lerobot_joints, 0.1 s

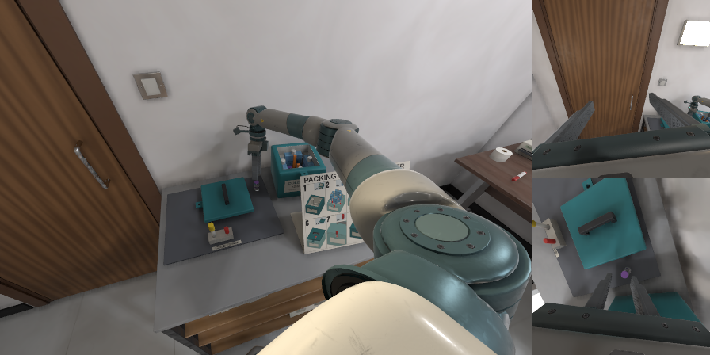R joints 67 46 -72 57 -92 88 -30, 669 -454 930, -14 18 -97, 61 -76 -23, 44. L joints 40 76 36 120 -79 89 29, 436 472 1554, 89 -36 -27, -32 -93 20, 128. Torso joints 840. Base. Head -40 44. Camera 118 -52 1569, 55 -46 -70, -64 -77 0
{"right_j1.pos": 66.9, "right_j2.pos": 45.8, "right_j3.pos": -72.3, "right_j4.pos": 56.9, "right_j5.pos": -92.3, "right_j6.pos": 88.5, "right_j7.pos": -30.1, "right_grip.pos": 34, "left_j1.pos": 39.7, "left_j2.pos": 76.1, "left_j3.pos": 36.1, "left_j4.pos": 120.4, "left_j5.pos": -79.5, "left_j6.pos": 89.3, "left_j7.pos": 28.6, "left_grip.pos": 100, "t1.pos": 839.8, "forward.pos": 0.0, "left.pos": 0.0, "turn_left.pos": 0.0, "pan.pos": -39.7, "tilt.pos": 44.0}

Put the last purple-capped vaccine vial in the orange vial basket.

{"right_j1.pos": 66.5, "right_j2.pos": 45.7, "right_j3.pos": -72.3, "right_j4.pos": 56.8, "right_j5.pos": -92.4, "right_j6.pos": 87.8, "right_j7.pos": -30.3, "right_grip.pos": 34, "left_j1.pos": 39.7, "left_j2.pos": 76.1, "left_j3.pos": 36.1, "left_j4.pos": 120.4, "left_j5.pos": -79.5, "left_j6.pos": 89.3, "left_j7.pos": 28.6, "left_grip.pos": 100, "t1.pos": 839.9, "forward.pos": 0.0, "left.pos": 0.1, "turn_left.pos": 0.0, "pan.pos": -39.7, "tilt.pos": 44.0}
